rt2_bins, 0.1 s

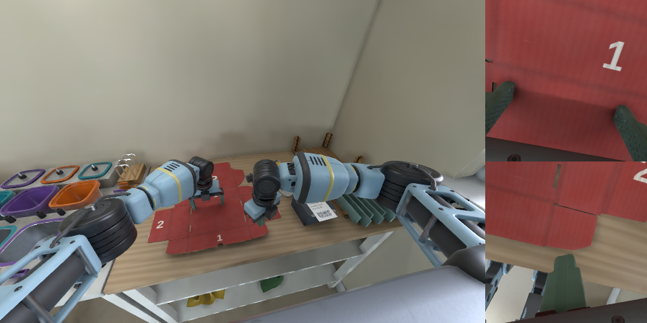R 394 -136 957, 1 0 -100, 47 -88 1, 0. L 566 44 875, 0 0 -100, 1 -100 0, 109. Base. Camera 101 -16 1451, 78 -15 -61, -19 -98 0

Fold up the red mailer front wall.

0 125 125 118 128 128 104 255 128 128 128 128 128 128 0 128 128 128
